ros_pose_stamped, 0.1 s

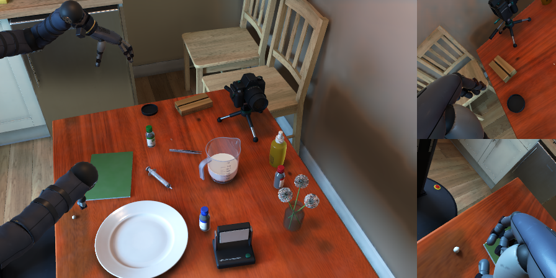R 369 -204 821, 0 0 -100, -34 94 0, 12, tips 17 28 106, 17 67 108, 6 44 74, -10 40 66, -22 39 60. L 555 255 1001, 0 0 -100, -100 0 0, 96, tips 15 12 123, 21 -106 124, 4 -106 125, -12 -107 122, -28 -104 102. Base. Camera 540 -1052 1782, 20 71 -68, 96 -27 -1
right_pose: {position: {x: 0.3691, y: -0.2036, z: 0.8211}, orientation: {x: 0.174, y: -0.985, z: 0.001, w: 0.001}}
right_gripper: {position: 0.0124}
right_thumb: {thumb_x: 0.0171, thumb_y: 0.0276, thumb_z: 0.1064}
right_index: {index_x: 0.0174, index_y: 0.0665, index_z: 0.1076}
right_middle: {middle_x: 0.0061, middle_y: 0.0435, middle_z: 0.0739}
right_ring: {ring_x: -0.0096, ring_y: 0.0403, ring_z: 0.0663}
right_little: {little_x: -0.0216, little_y: 0.0393, little_z: 0.0597}
left_pose: {position: {x: 0.5548, y: 0.2554, z: 1.0014}, orientation: {x: 0.707, y: -0.707, z: 0.000, w: 0.000}}
left_gripper: {position: 0.0960}
left_thumb: {thumb_x: 0.0151, thumb_y: 0.0120, thumb_z: 0.1231}
left_index: {index_x: 0.0211, index_y: -0.1057, index_z: 0.1242}
left_middle: {middle_x: 0.0040, middle_y: -0.1062, middle_z: 0.1253}
left_ring: {ring_x: -0.0125, ring_y: -0.1069, ring_z: 0.1215}
left_little: {little_x: -0.0281, little_y: -0.1044, little_z: 0.1022}
base: {forward: 0.0000, left: 0.0000, turn_left: 0.000}

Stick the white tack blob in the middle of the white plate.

right_pose: {position: {x: 0.3660, y: -0.2036, z: 0.8140}, orientation: {x: 0.173, y: -0.985, z: 0.001, w: 0.001}}
right_gripper: {position: 0.0122}
right_thumb: {thumb_x: 0.0170, thumb_y: 0.0278, thumb_z: 0.1057}
right_index: {index_x: 0.0168, index_y: 0.0661, index_z: 0.1077}
right_middle: {middle_x: 0.0060, middle_y: 0.0437, middle_z: 0.0734}
right_ring: {ring_x: -0.0096, ring_y: 0.0403, ring_z: 0.0655}
right_little: {little_x: -0.0215, little_y: 0.0393, little_z: 0.0598}
